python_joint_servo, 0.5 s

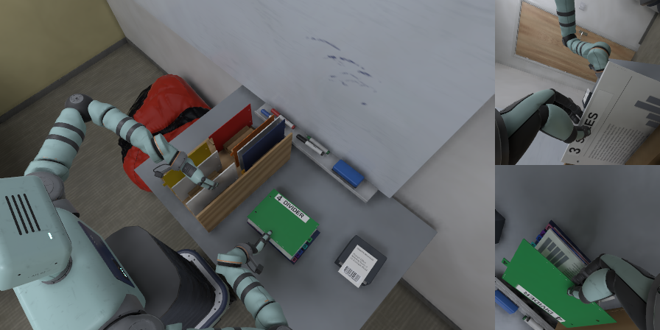R joints 62 58 -96 120 20 -80 -48, 481 -195 831, 100 5 -6, -6 3 -100, 0, tips 12 34 104, 18 42 105, 2 44 105. L joints 72 64 -74 125 67 -25 2, 437 30 980, 40 -32 -86, 0 94 -34, 15, tips 12 -26 105, 18 -53 105, 3 -53 106. Torso joints 252. Base. Camera 308 -381 1872, 26 37 -89, 73 -68 -8
right.servo_j([1.074, 1.006, -1.684, 2.102, 0.353, -1.391, -0.835])
right.gripper.move(0.000)
right.move_thumb(0.012, 0.034, 0.104)
right.move_index(0.018, 0.042, 0.105)
right.move_middle(0.002, 0.044, 0.105)
left.servo_j([1.260, 1.114, -1.284, 2.173, 1.169, -0.428, 0.034])
left.gripper.move(0.015)
left.move_thumb(0.012, -0.026, 0.105)
left.move_index(0.018, -0.053, 0.105)
left.move_middle(0.003, -0.053, 0.106)
torso.move(0.252)
base.move(0.000, 0.000, 0.000)

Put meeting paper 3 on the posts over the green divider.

right.servo_j([1.062, 0.995, -1.688, 2.082, 0.333, -1.381, -0.831])
right.move_thumb(0.016, 0.064, 0.088)
right.move_index(0.015, 0.020, 0.094)
right.move_middle(0.004, 0.035, 0.100)
left.servo_j([1.237, 1.103, -1.282, 2.166, 1.144, -0.427, 0.035])
left.gripper.move(0.000)
left.move_thumb(0.013, -0.035, 0.105)
left.move_index(0.018, -0.044, 0.106)
left.move_middle(0.003, -0.044, 0.106)
